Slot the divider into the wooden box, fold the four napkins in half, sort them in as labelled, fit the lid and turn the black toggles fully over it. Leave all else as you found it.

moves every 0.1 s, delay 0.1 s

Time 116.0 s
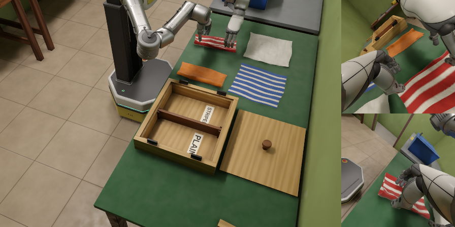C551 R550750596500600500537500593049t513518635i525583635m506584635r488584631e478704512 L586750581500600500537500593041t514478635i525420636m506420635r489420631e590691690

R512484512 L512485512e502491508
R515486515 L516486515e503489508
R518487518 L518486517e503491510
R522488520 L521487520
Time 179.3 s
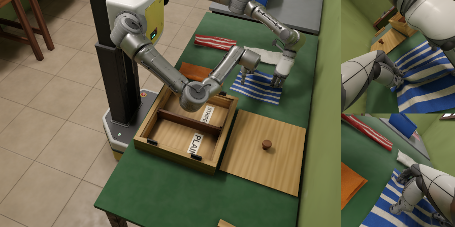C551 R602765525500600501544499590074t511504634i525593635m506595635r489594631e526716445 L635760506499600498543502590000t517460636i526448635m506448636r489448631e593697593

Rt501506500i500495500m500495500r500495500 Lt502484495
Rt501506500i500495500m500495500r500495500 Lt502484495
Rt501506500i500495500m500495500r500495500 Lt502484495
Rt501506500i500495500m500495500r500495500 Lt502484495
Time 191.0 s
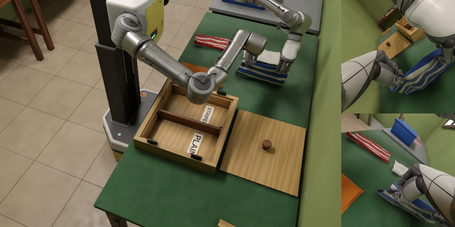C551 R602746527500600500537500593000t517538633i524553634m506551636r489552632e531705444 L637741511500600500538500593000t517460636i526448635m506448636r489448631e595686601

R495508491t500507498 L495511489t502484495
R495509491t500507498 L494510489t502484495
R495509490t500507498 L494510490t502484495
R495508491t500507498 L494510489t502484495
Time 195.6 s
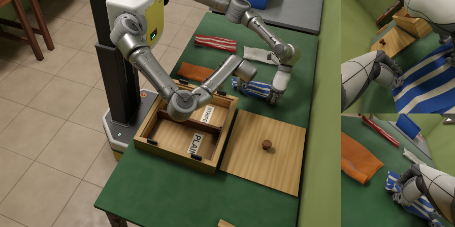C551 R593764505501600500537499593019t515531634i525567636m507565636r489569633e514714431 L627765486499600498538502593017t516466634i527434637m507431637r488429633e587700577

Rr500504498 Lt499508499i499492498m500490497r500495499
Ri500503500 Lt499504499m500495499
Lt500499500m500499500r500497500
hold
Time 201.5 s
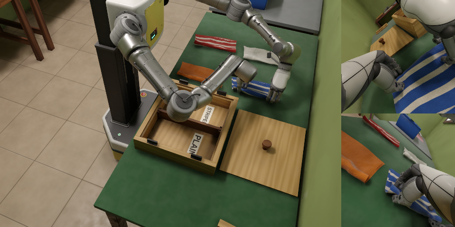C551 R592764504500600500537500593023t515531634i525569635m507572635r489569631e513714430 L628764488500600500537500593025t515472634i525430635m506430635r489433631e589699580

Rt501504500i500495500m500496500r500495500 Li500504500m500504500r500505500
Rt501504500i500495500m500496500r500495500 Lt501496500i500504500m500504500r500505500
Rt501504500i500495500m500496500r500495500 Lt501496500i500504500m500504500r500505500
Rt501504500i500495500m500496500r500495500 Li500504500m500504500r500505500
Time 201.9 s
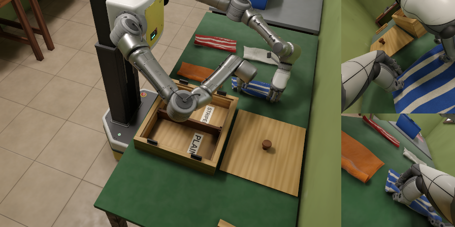C551 R592764504500600500537500593012t516536634i525562636m507566635r489563631e513714430 L628764488500600500537500593016t516467634i525435635m506435635r489440631e589699580

Rt501504500i500494500m500496500r500495500 Lt501497500i500504500m500504500r500505500
Rt501504500i500494500m500496500r500495500 Lt500497500i500504500m500504500r500506500
Rt501504500i500494499m500495500r500495500 Lt501496500i500505500m500505500r500505500
Rt501505500i500494498m500495500r500495500 Li500505500m500505500
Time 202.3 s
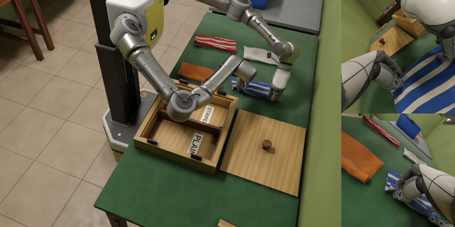C551 R592764504500600500537500593003t517540635i525557636m507561635r489556631e513714430 L628764488500600500537500593007t516463634i525440635m506440635r489446632e589699580

Rt501506499m500495500r500496500 Lt501496500i500505500m500505500
Rt501507500m500495500 Li500505500m500505500
Rt501503499m500494500 Lt501496501i499505499m500505500
Ri499499500m500494500 Lt501495500
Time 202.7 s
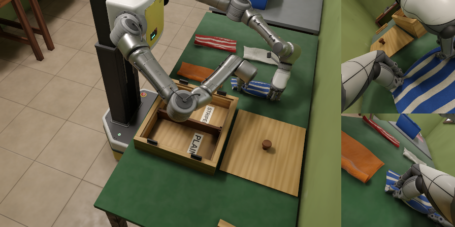C551 R592764504500600500537500593000t517540636i526555636m507556636r489552632e513714430 L628764488500600500537500593000t517461635i526445636m506445636r489449632e589699580

Rt501510497i498497499m500498498 Lt501493500
Rt502515496i498495498m499498498 Lt501493498m500504498
Rt502517496i498493498 Lt501489496i499506498m500506497
Rt502515495 Lt502485495i498508497m500507497
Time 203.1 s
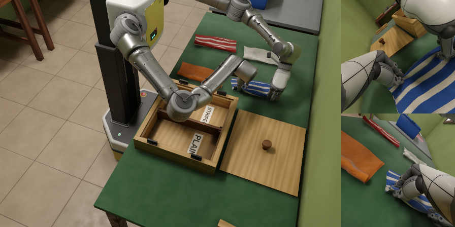C551 R592764504500600500537500593000t517542635i526556636m506555636r489552632e513714430 L628764488500600500537500593000t517461636i525446636m507445637r489449632e589699580

Rt502515495 Lt502485495
Rt502515495m500496498 Lt502484495
Rt502515495 Lt502484496
Rt502515495 Lt502484495
Rt502515495 Lt502485495
Rt502515495 Lt502485495
Rt502515495 Lt502485495
Rt502515495 Lt502485495
Rt502515495 Lt502485495
Rt502515495 Lt502485495
Rt502515495 Lt502485495
Rt502515495 Lt502485495
Rt502515495 Lt502485495
Rt502515495 Lt502485495
Rt502515495 Lt502485495
Rt502515495 Lt502485495
Rt502515495 Lt502484496
Rt502515495 Lt502484496
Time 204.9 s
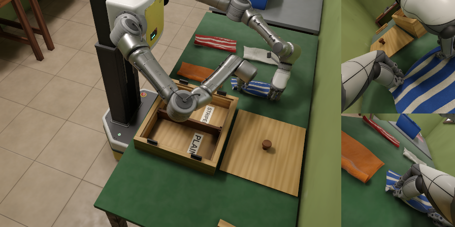C551 R592764504500600500537500593000t517542635i526556636m506555636r489552632e513714430 L628764488500600500537500593000t517461636i525447635m507446637r489449632e589699580

Rt502515495 Lt502485495
Rt502515495 Lt502485495
Rt502515495 Lt502485495
Rt502515495 Lt502485495
Rt502515495 Lt502485495
Rt502515495 Lt502485495
R500499501t502515495 Lt502485495
R500498501t502515495 L499498502501500500500t502485495
R500495501t502515495 L499495502t502485495
R499493501t502515495 L499493502t502485495
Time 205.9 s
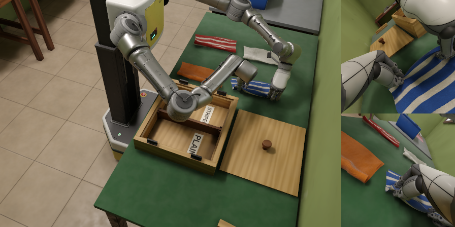C551 R593764504500600500537500593000t517542635i526556636m506555636r489552632e513714430 L628764489500600501537500593000t517461635i525447635m507446637r489449632e589699580

R499491502t502515495 L499490503t502485495e501493498
R500488502t502515495 L499488503t502485495
R500487502500500501500t502515495 L500487503t502485495
R500487503t502515495 L500487504t502485495
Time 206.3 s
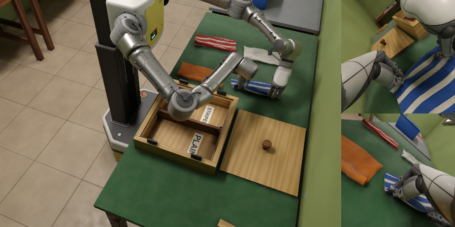C551 R593760505500600500537500593000t517543635i526556636m506555636r489552632e514712430 L628760489500600501537499593000t517461635i525447635m507446637r489449632e590696581

R501487503t502515495 L500486504t502485496
R500487503t502515495 L500486505t502485496
R500488503t502515495 L500488505t502484495
R500490503t502515495 L499490504t502485495
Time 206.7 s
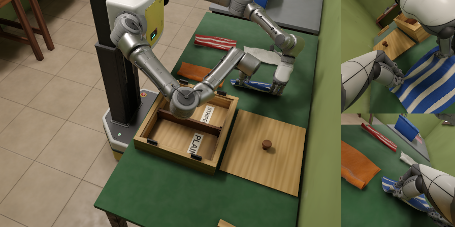C551 R593754505500600500537500593000t517543635i526556636m506555636r489552632e515709430 L629754491500600500537500593000t517461636i525447635m507446637r489449632e591694583

R500493503t502515495 L499492503t502485495
R500495502t502515495 L499495503t502485495
Rt502515495 L499497502t502485495
R499498501t502515495 Lt502485495
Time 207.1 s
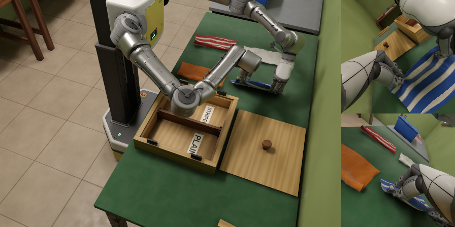C551 R593752506499600500537500593000t517543635i526556636m506555636r489552632e516708430 L629752491500600501537500593000t517461635i525447635m507446637r489449632e591692585

Rt502515495 Lt502485495
Rt502515495 Lt502485495
Rt502515495 Lt502485495
R499498501t502515495 L499497502t502485495
R500495502t502515495 L499495502t502485495
R500491503t502515495e504493501 L500491503t502485495
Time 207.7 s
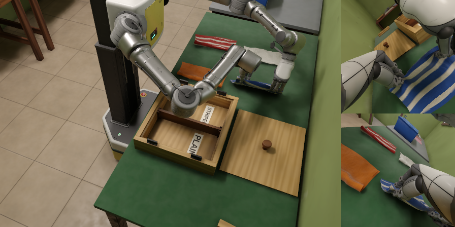C551 R593752506499600500537500593000t517543635i526556636m506555636r489552632e516708430 L629752492500600501537500593000t517461635i525447635m507446637r489449632e591692585

R500486504t502515495 L500486505t502485495
R500481504t502515495 L500480505t502485496
R500476505t502515495 L499475505t502484496
R499472504t502515495 L499472504t502484495e501483500
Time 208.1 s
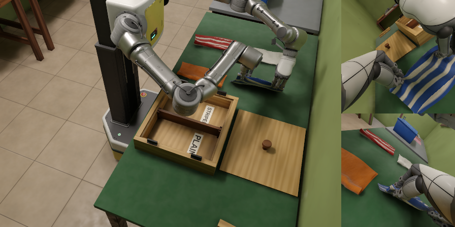C551 R594746507500600500537500593000t517543635i526556636m506555636r489552632e518704430 L629746493500600500537500593000t517461635i525447635m507446637r489449632e592689586

R498471502t502515495 L498472503t502485495
R496471500t502515495 L496470501t502485495
R493469498t502514495 L493469499t502485495
R490469497t502514495 L489469497t502485495
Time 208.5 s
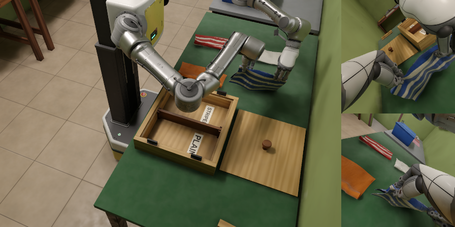C551 R593734508500600500537500593000t517543635i526556636m506555636r489552632e519698430 L629734494500600500537500593000t517461635i525447635m507446637r489449632e593682589

R487471496t502514495 L486471496t502485495
R485475496t502514496 L485474496t502485495
R484480495t502514496 L484479496t502485495
R484484494t502514496 L483484495t502485495
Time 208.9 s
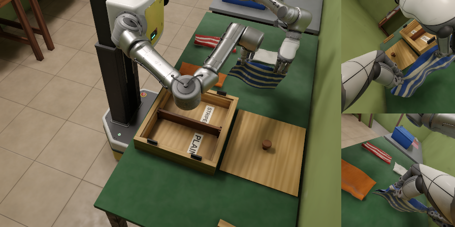C551 R588722506500600500537500593000t517543635i526556636m506555636r489552632e517691427 L624722492500600501537499593000t517461635i525447635m507446637r489449632e593676590

R484488493t502514495 L483488494t502485495e499492497
R482490492t502514495 L482490492t502485495
R480491491t502514495 L480491491t502485495
R478492489t502514496 L478492490t502485495
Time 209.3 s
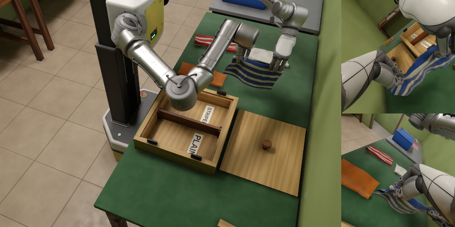C551 R581717503500600500537500593000t517543635i526556636m506555636r489552632e511688422 L617717489500600501537499593000t517461635i525447635m507446637r489449632e593672590

R477492488t502514496 L477492488t502485495
R476493487t502514495 L475493486t502485495
R475493485t502514495 L474494485t502485495
R473495485t502514495 L473494485t502485496e496494490
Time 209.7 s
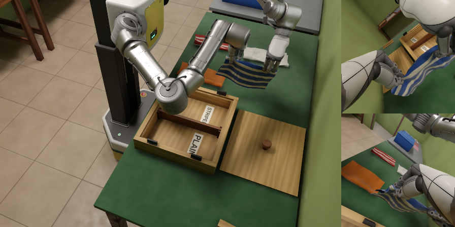C551 R572714497500600500538500593000t517543635i526556636m506555636r489552632e502686417 L607714483500600501537499593000t517461635i525447635m507446637r489449632e592670588

R472496484t502514496i498491497e470492486 L472495484t502484496
R474497485t502514496 L473496485t502484495
R478497487t502514495 L477498488t502485495
R483498491t502515495 L483498492t502485495
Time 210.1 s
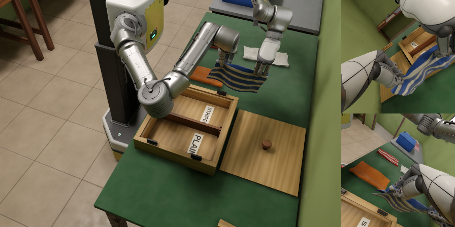C551 R560712490500600500538500593000t517543636i526556636m506555636r489552632e489682411 L596712476500600501537499593000t517460636i525446636m507446637r489449632e591667583

R489499495t502515495 L489499495t502485495
R494499498t502515495 L494499498t502485495
R498499500t502515495 L497499500t502485495
Rt502515495 L499499501t502485495
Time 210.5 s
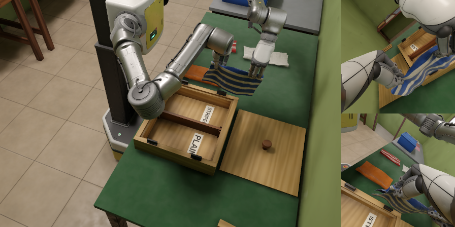C551 R555712487500600500537500593000t517543635i526556636m506555636r489552632e483681409 L591712473500600501537499593000t517461635i525447635m507446637r489449632e590667581

Rt502515495 Lt502485495
Rt502515495 Lt502485495
Rt502515495 Lt502485495
Rt502515495 Lt502485495
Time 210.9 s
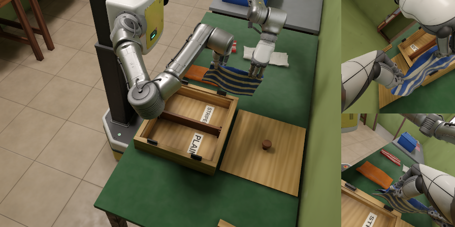C551 R555712487500600500537500593000t517543635i526556636m506555636r489552632e483681409 L591712472500600501537499593000t517461635i525447635m507446637r489449632e590667581

Rt502515495 Lt502485495
Rt502515495 L500499502t502485495
Rt502515495 Lt502485495
Rt502515495 Lt502485495
Rt502515495 L499499501t502485495
Rt502515495 Lt502485495
Rt502515495 Lt502485496 B499500500
Rt502515495 Lt502484496 B491498499
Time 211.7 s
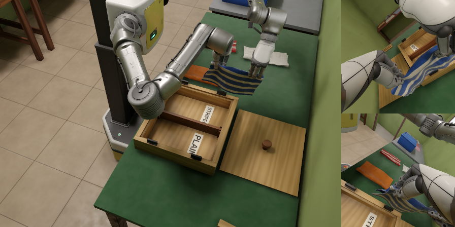C551 R555712487500600500537500593000t517543635i526556636m506555636r489552632e483681409 L591712472500600501537499593000t517461635i525447635m507446637r489449632e590667581

Rt502515495 Lt502484495 B477494499
Rt502515495 Lt502485495 B462490498
Rt502515495 Lt502485495 B453488497
Rt502515495 Lt502485495 B451487497
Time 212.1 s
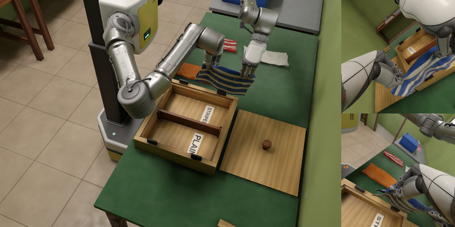C551 R543712488499600500538500593000t517543635i526556636m506555636r489552632e472681410 L579712473499600501538500593000t517461635i525447635m507446637r489449632e581667582

Rt502515495 Lt502485495 B455488498
Rt502515495 Lt502485495 B466492498
Rt502515495 Lt502485495 B482496499
Rt502515495 Lt502485495
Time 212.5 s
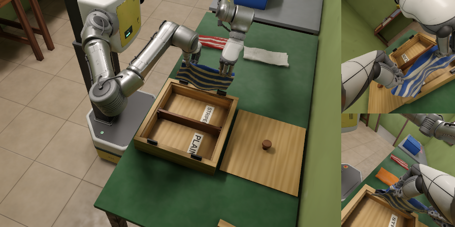C551 R523711489500600500539500592000t517543635i526556636m506555636r489552632e452681412 L559711475500600501538499592000t517461635i525447635m507446637r489449632e562667583

Rt502515495 Lt502485495
Rt502515495 Lt502485495
Rt502515495 Lt502485495
Rt502515495 Lt502485495
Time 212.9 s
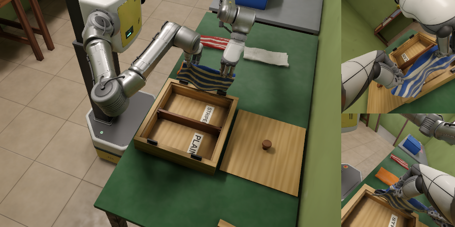C551 R525712489499600500538500592000t517543635i526556636m506555636r489552632e451681412 L561712474499600501538500592000t517461635i525447635m507446637r489449632e561668583

Rt502515495 Lt502485495
Rt502515495 Lt502485495
Rt502515495 Lt502485495
Rt502515495 Lt502485495
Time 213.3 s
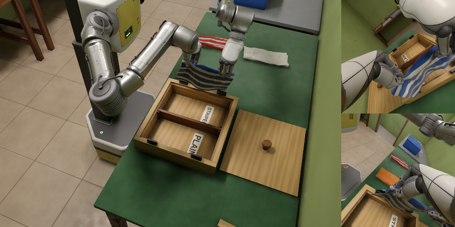C551 R524712489500600500538500592000t517543635i526556636m506555636r489552632e451681412 L560712475500600501538499592000t517461635i525447635m507446637r489449632e561667583

Rt502515495 Lt502485496
Rt502515495 Lt502484496
R499499500t502515495 L499499501t502484495
R498499498t502515495 L499499499t502485495
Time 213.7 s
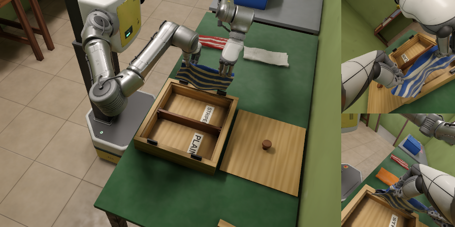C551 R524712489500600500538500592000t517543635i526556636m506555636r489552632e451681412 L560712475500600501538499592000t517460636i525446636m507446637r489449632e561667583

R497499495t502515495 L497499495t502485495
R495500492t502515495 L494499491t502485495
R493501489500499500500t502515495 L493500489499499500500t502485495
R492501487t502515495 L493501488t502485495
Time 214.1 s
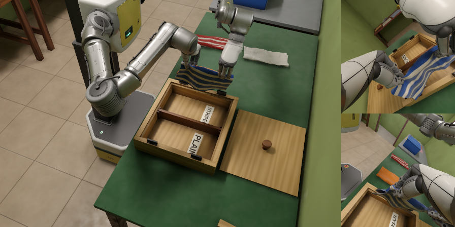C551 R523712486500600500538500592000t517543635i526556636m506555636r489552632e448681411 L558712471500600501538500592000t517461635i525447635m507446637r489449632e560667581

R494501488t502515495 L494501489t502485495
R495503490t502515495 L495502491t502485495
R496508493499499500500t502515495 L496507493t502485495
R497514495t502515495 L497513495t502485495
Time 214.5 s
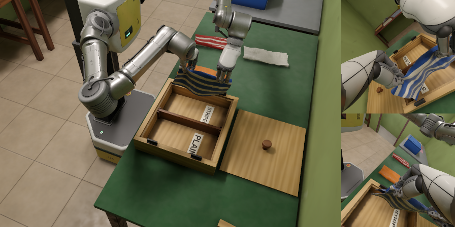C551 R520713481500600500538500593000t517543635i526556636m506555636r489552632e443680410 L556713466500600500538500593000t517461635i525447635m507446637r489449632e558668576

R498517497t502515495 L498517497t502485495
R498517499t502515495 L499518500t502485495
R499517502t502515495 L500518502t502485495e500508501
R500517504t502515495 L500517504t502485495e501509500
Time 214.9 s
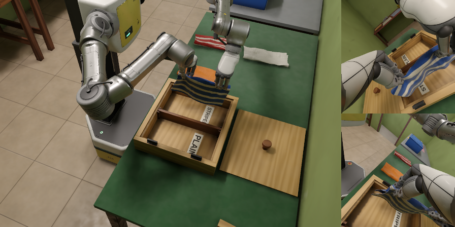C551 R520721479500600500537500593000t517543635i526556636m506555636r489552632e440683410 L556721465499600500538500593000t517461635i525447635m507446637r489449632e558673574

R501516506t502515495 L501516506t502485495e501510502
R502515507t502515495e504511501 L501515507t502485495e501510503
R503513510t502515495 L503512510t502485495
R504510514t502515495 L504510514t502485496
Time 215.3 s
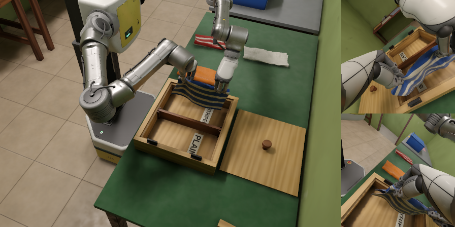C551 R521728481500600500537500593000t517543635i526556636m506555636r489552632e441688410 L556728466500600500538500593000t517461635i525447635m507446637r489449632e558676576

R504512514t502515495 L504513515t502484496
R504512511t502515495 L504512511t502484495
R501513505t502515495 L501513505t502485495
R498514501t502515495 L498514500t502485495
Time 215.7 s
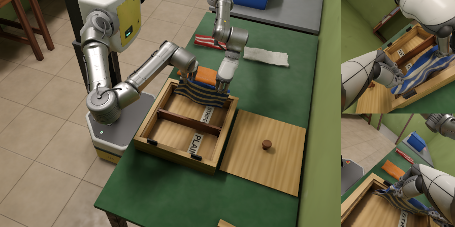C551 R522734486499600500537500593000t517543635i526556636m506555636r489552632e445692411 L558734471500600500538500593000t517460636i525446636m507446637r489449632e561679581

R496513495t502515495 L496512495t502485495
R495509490499500500500t502515495 L494509490499500500500t502485495
R494507487498501500500t502515495 L494507487498499500500t502485495
R493507486497500500500t502515495 L493507487497499500500t502485495
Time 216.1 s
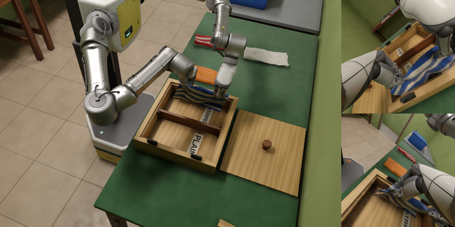C551 R521739482499600499537501593000t517543635i526556636m506555636r489552632e442694411 L557739468499600499538501593000t517461635i525447635m507446637r489449632e560683578

R494508487497500501500t502515495 L493508488497500501500t502485495
R495509488497500501500t502515495 L494509488497500501500t502485495
R495510489497500501500t502515495 L495510489497500501500t502485495
R494510489497500501500t502515495 L495511490497500501500t502485495
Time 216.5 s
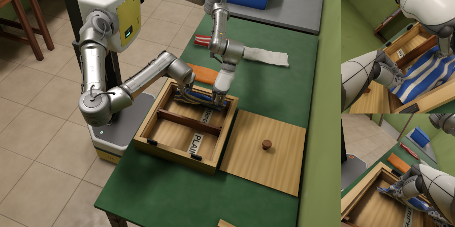C551 R519743476498600495537505593000t517543635i526556636m506555636r489552632e438694410 L554743462498600495537505593000t517461635i525447635m507446637r489449632e557687574

R494511490497500501500t502515495 L495511490497500501500t502485495e494509489
R495512491497500501500t502515495 L494511490497500500500t502485495
R495512490497500501500t502515495 L495511491497500500500t502485495
R495512490497500501500t502515495 L495513491497500501500t502485495
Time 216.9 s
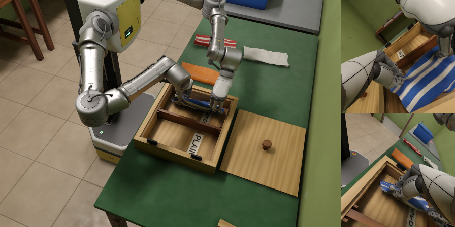C551 R516749471497600491537509592000t517543635i526556636m506555636r489552632e435694410 L552749457497600492537509592000t517461635i525447635m507446637r489449632e555691570

R496512491498500501500t502515495 L495513491497500501500t502485496
R496513492498500501500t502515495 L496513492t502484496
R496513493498500501500t502515495 L496513493498500500500t502484495
R496513493498500501500t502515495 L496513494498500501500t502485495
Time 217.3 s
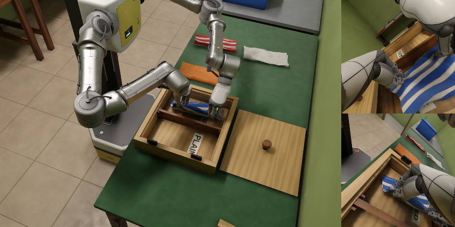C551 R515755467495599488537513592000t517543635i526556636m506555636r489552632e433695410 L551755452495599488537512592000t517460636i525446636m507446637r489449632e553696567

R496512494498500500500t502515495 L496512495498500501500t502485495
R497510496t502515495 L497509496t502485495
R498507498t502515495 L497506498t502485495
R499504499t502515495 L498504499t502485495
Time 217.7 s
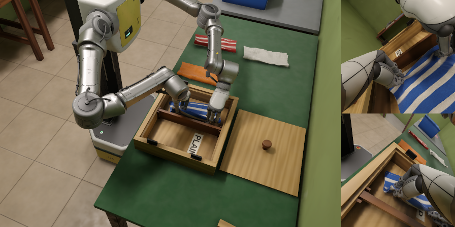C551 R513760464495599486537515592000t517543635i526556636m506555636r489552632e431697410 L549760449494599487537515592000t517461635i525447635m507446637r489449632e550700564

R499502500t502515495 L499502500t502485495
Rt502515495 Lt502485495
Rt502515495 Lt502485495
Rt502515495 Lt502485495
Rt502515495 Lt502485495
Rt501511496i498495498m500499498r500503500 L500499502t501488496i499504498m499503497r500498500
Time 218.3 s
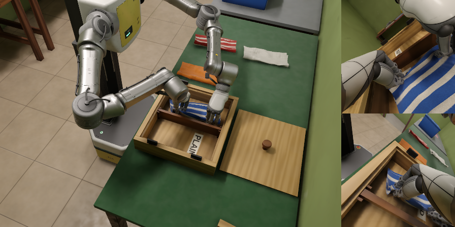C551 R513761463495599486537515592000t517543635i526556636m506555636r489552632e431697410 L549761449494599486537515592000t517461635i525447635m507446637r489449632e549701563

Rt499499499i499508501m500508500r500512501 Lt500497498i500494500m499494498r500491500
R500500502t498487499i500516500m500517500r500518501 Lt499508499i501483501m499487498r500478502
Rt497484499i500520501m500519501r500518500 Lt498512499i500481501m500485499r500484500
Rt498485499i500516499m500512500r500512499 Lt498511500i500487500m500487500r500491499
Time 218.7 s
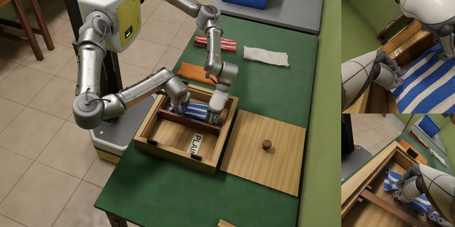C551 R513761464495599486537515592014t516536635i525565637m506568636r489566632e431698410 L549761449494599486537515592011t516463634i526436636m506437635r489433633e549701564

Rt499493500i499507499r500507499 Lm500491501r500496499
Lm500492501
Ri500500499 Lm500492501
Lm500492501
Lm500491502
